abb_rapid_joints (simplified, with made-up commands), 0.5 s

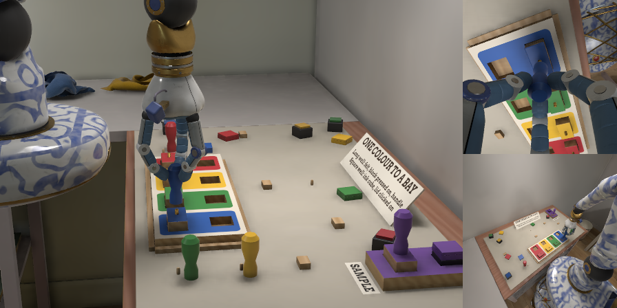R joints 33 17 -4 128 2 35 -170, 338 -208 124, 0 0 -100, -66 75 0, 19, tips 0 -18 146, 15 9 146, -15 9 146. Torso joints 529. Base. Camera 296 -1231 507, 12 94 -33, 99 -12 0
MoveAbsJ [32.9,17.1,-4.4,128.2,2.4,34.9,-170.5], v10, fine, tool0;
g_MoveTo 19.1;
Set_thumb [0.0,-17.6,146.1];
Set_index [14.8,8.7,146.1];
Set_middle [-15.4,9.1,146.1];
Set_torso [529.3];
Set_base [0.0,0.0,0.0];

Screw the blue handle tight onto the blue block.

MoveAbsJ [34.1,18.9,-3.1,128.4,1.9,32.9,-170.1], v30, fine, tool0;
g_MoveTo 4.1;
Set_thumb [0.0,-7.5,142.2];
Set_index [1.6,1.1,139.2];
Set_middle [-1.4,1.3,139.1];
